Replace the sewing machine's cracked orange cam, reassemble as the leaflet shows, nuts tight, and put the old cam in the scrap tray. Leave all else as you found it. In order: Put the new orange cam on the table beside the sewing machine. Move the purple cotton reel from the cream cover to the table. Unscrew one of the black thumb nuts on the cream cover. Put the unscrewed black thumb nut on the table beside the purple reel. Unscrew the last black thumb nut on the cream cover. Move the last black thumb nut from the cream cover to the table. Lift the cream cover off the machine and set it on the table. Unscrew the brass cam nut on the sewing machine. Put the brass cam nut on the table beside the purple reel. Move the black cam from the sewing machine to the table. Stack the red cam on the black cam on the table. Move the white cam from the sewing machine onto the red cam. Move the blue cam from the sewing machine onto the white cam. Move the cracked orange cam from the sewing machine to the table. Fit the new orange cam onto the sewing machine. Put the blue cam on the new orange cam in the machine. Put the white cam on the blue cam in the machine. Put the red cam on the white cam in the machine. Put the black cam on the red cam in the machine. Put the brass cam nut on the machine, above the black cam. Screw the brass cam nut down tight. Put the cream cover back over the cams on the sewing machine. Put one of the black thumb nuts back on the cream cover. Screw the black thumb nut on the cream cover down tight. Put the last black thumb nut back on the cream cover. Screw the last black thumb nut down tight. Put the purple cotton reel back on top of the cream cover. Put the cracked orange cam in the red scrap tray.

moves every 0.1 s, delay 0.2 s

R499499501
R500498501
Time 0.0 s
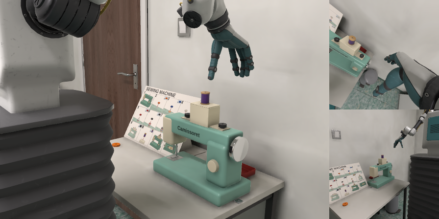C514 R543531465500600500577500564096t515488623i521606624m504606625r487607622l472604602e510432387

R504495500500500498500
R511489499501501496500
R519483498501501493500
R528476495501502490500
R535469491501503488500
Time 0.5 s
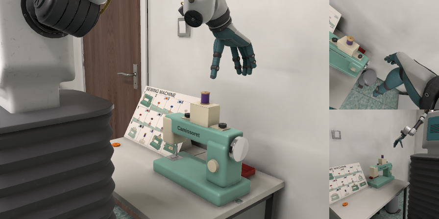C514 R548527465505600501577495564096t515488623i521606624m504606625r487607622l472604602e510433384

R541462486500504487500
R545457480500505485500
R548452474500506484500
R550447465499508484500
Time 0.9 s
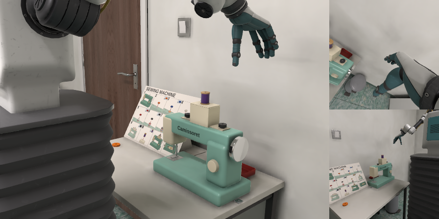C514 R563515460521598501578483560096t515488623i521606624m504606625r487607622l472604602e508436375

R549446456497510485500
R547447447496511487500
R544449439496512489500
R539454431496513492500
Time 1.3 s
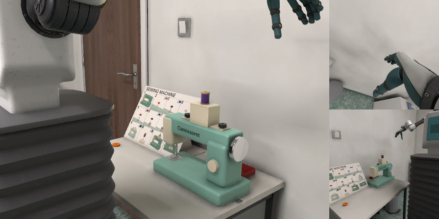C514 R587491441543590494580465550096t515488623i521606624m504606625r487607622l472604602e506443362

R532462426496514495500
R526471422495513499500
R520483423495511503500
R514494426496509507500
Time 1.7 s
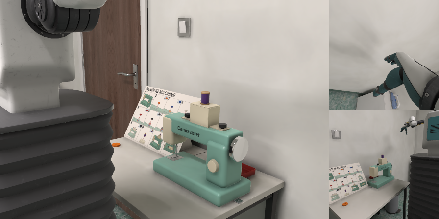C514 R601476414548586483584461538096t515488623i521606624m504606625r487607622l472604602e505456350

R509505434497505510500
R505514442498502512500
R502523451499498514500
R499530462500494516500
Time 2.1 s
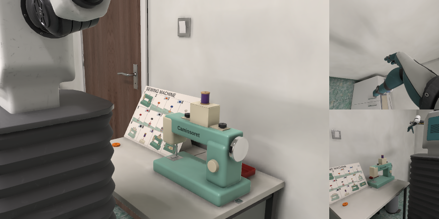C514 R607476384536590475591472531096t515488623i521606624m504606625r487607622l472604602e507473345

R497533474501490516500
R496534485502486515500e514531511
R496534495503483514500e515529513
R495532502504482512500e515524516
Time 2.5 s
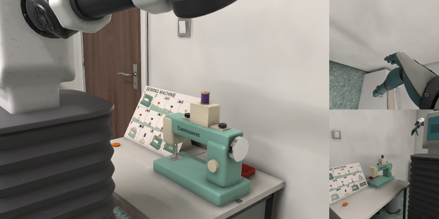C514 R606489369518596479591492541096t515488623i521606624m504606625r487607622l472604602e512488348

R494529509505481510500
R494525514505480508500
R494521516505481506500
R495518519505482505500
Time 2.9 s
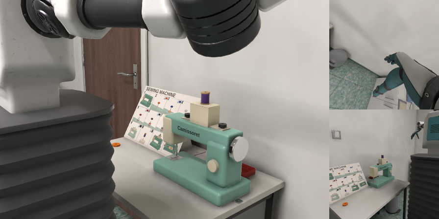C514 R605502370506599489577503563096t515488623i521606624m504606625r487607622l472604602e517496354

R495514517504483504500
R496510517504485502500
R496507515503488501500
R496504511503492501500
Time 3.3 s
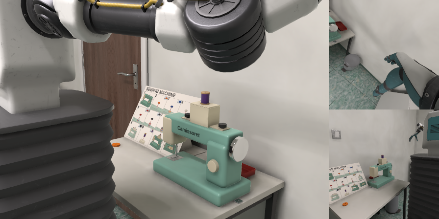C514 R603510378501600496558502582096t515488623i521606624m504606625r487607622l472604602e522501361

R496501507502495501500
R497499503
hold
R498499500500500500500
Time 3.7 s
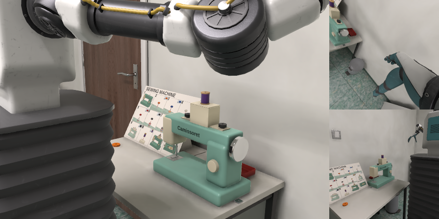C514 R602512382500600500548500588096t515488623i521606624m504606625r487607622l472604602e524502363

hold
hold
hold
hold
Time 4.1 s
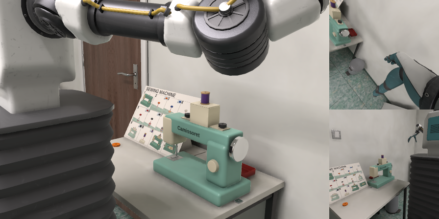C514 R603512382500600500548500588096t515488623i521606624m504606625r487607622l472604602e524502363

R497498502
R495497502
hold
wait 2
B500501501
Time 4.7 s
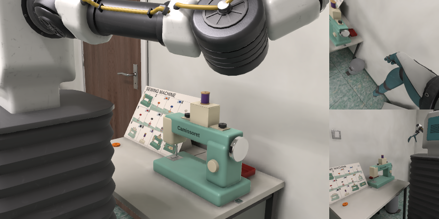C514 R602512382500600500548500588096t515488623i521606624m504606625r487607622l472604602e523501362

B501506506
B501516514
B502527524
B502537534
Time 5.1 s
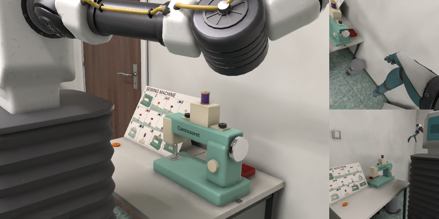C514 R602512385500600501547500588096t515488623i521606624m504606625r487607622l472604602e523501367

B503545542
B503552548
B503558553
B503563558
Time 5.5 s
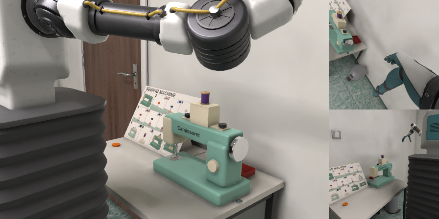C514 R594511426500600500535500594096t515488623i521606624m504606625r487607622l472604602e519501394

B502566561
B502568563
B503567562
B503564559
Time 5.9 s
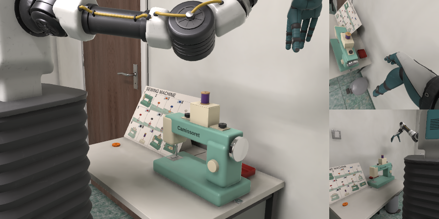C514 R576512479500600500518500598096t515488623i521606624m504606625r487607622l472604602e507501435

B502558553
B502553549
B502545542
B502536534
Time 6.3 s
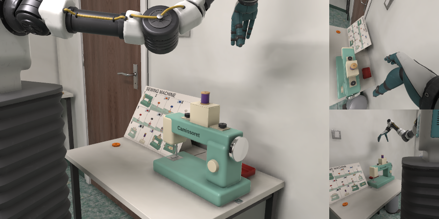C514 R550511525500600500501500600096t515488623i521606624m504606625r487607622l472604602e491501469

B502527525
B502516515
B501506506
hold
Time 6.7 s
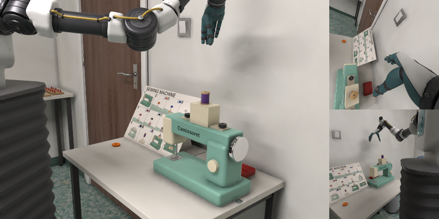C514 R536511543500600500493500600096t515488623i521606624m504606625r487607622l472604602e481501485

hold
hold
hold
hold
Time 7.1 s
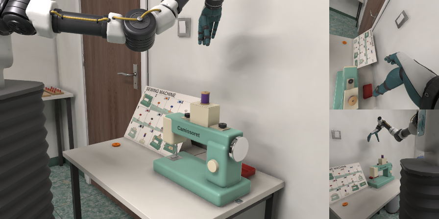C514 R537512544499600500493500600096t515488623i521606624m504606625r487607622l472604602e481501485

hold
hold
hold
hold
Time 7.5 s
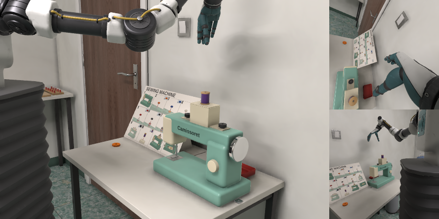C514 R536511544500600500493500600096t515488623i521606624m504606625r487607622l472604602e480501485

Ri499500500m500491500r500498500
Ri497500500m500470494r500475500l501490505
Ri495500500m501447474r501445484l504460505
Ri495500500m502449453r502440459l507438484
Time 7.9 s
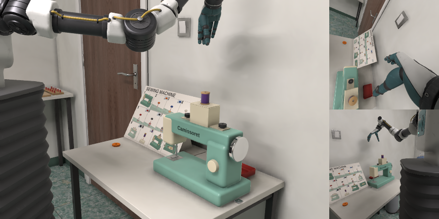C514 R536512544500600500493500600096t515488623i520606624m504595625r487600622l472603603e480501485

Rm502469457r502461446l506447457
Rl503475456
Rl500497472
Rm500500498l500500493
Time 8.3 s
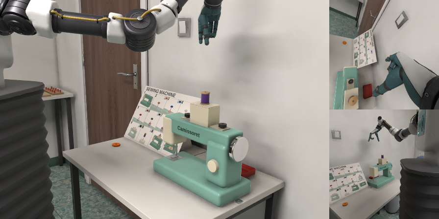C514 R536512544500600500493500600072t515488623i515605624m506544577r490540570l479538570e481501485

Rm500500499l501500498
Rl501500498
Rl501500498
Rl500500498
Rl500501499
Rl500501499
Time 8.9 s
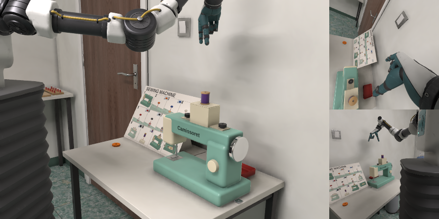C514 R536512544500600500493500600072t515488623i515605624m506543575r490540567l479539560e481501485

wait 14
R495502504t500502501i500496501
R491507509t500512502i500483499
R485514517t500512501i500483497
R480521524500499501500t500513500i500486492
R475528529t500508500i500494492
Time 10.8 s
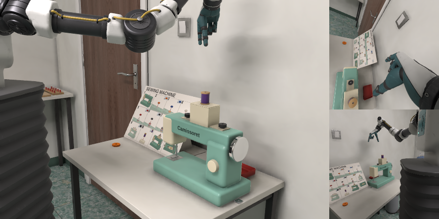C514 R534514547500600500493500600060t515493624i515594625m506543575r490540567l479539560e480503483

R472532531500499501500i500496493
R470534530500499501500t500501497i500496494
R470534528501499502500t500505493
R468535525t500505492
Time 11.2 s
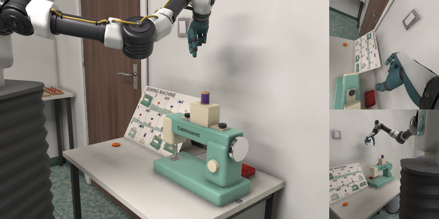C514 R524526559499600499491501600044t515504625i515583615m506543575r490540567l479539560e479509481

R468535522500500502500t500504492i500500499
R467535521500499502500t500504492
R466536520t500505496i500498499r500500499
R465537520500499501500t500510500i501491498m500500498r500500498l500500498
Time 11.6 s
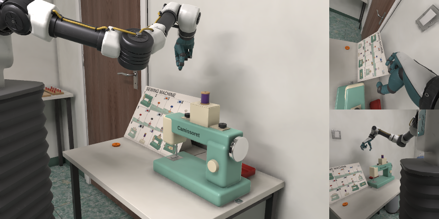C514 R511542569496600499491500600037t516510616i515580611m506543575r490540567l479539560e476519482

R466535519500499501500t500501497i500501500m500500499r501500500l501500500
R465535520500499502500
R464535520500499502500m500500501r500500501l500500501
R464535521500499502500
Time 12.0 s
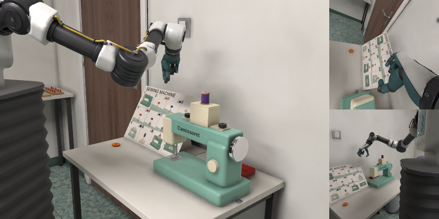C514 R497557577494600499489500599029t515516612i516577611m506543573r490540566l479539559e469533486

R464534521500499501500
R464534522500499501500
R465533522500499501500
R464532523500499501500
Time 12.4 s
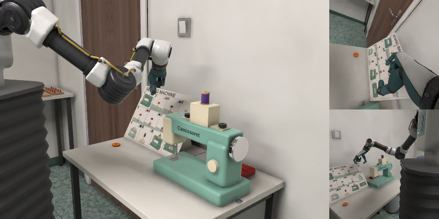C514 R480575587491600499488500599034t516513610i515581611m506543574r490540566l478539559e456548495

R465531524500499501500
R464532525500499501500
R465531524500499501500
R465531525
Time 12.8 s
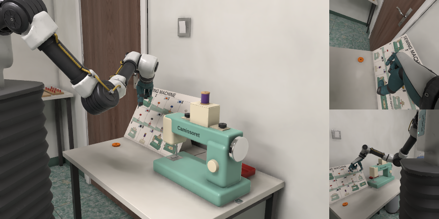C514 R468587596489599498486500599034t516513610i515581611m506543574r490540566l478539559e440558506

R465530526500499500500
R465530526500499500500
R465530526
R467528525500500501500
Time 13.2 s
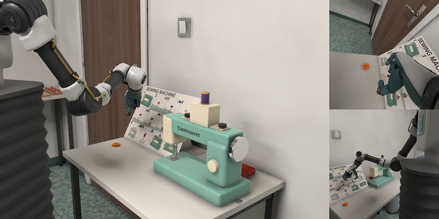C514 R453601607488599498485500599034t516513610i515581611m506543574r490540566l478539559e425562516

R471524522
R479516516
R487509510
R493503504
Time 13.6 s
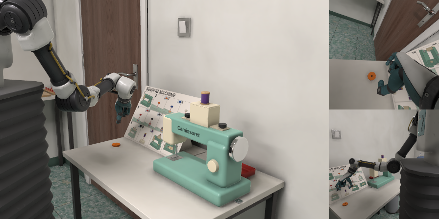C514 R440613617486599497484501599034t516513610i515581611m506543574r490540566l478539559e416560525

hold
R499499499
hold
hold
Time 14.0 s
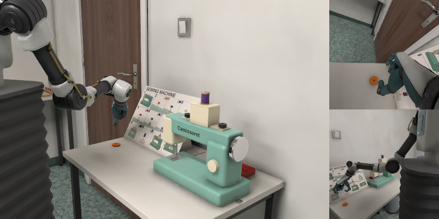C514 R438614618486599497485500599034t516513610i515581611m506543574r490540566l478539559e415560526

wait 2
R500498500
hold
R500498499
hold
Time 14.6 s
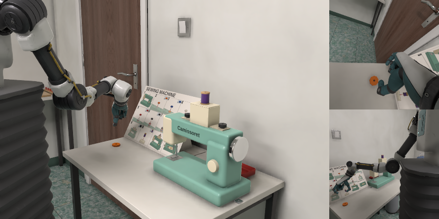C514 R439615619486599498485500599034t516513610i515581611m506543574r490540566l478539559e415560526

R499498499
hold
R499501500
R499507499e501509500
R499515499e501518499
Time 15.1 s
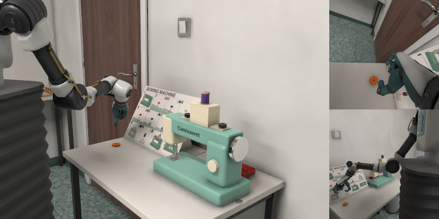C514 R439615619486599498485500599034t516513610i515581611m506543574r490540566l478539559e415560526

R499519499e501525499
R499513500e501520500
R499505500e501511500
R499498500
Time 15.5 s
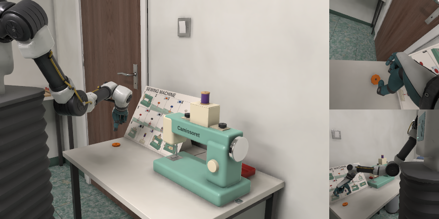C514 R439622618486599497485501599034t516513610i515581611m506543574r490540566l478539559e415568526

hold
hold
hold
hold
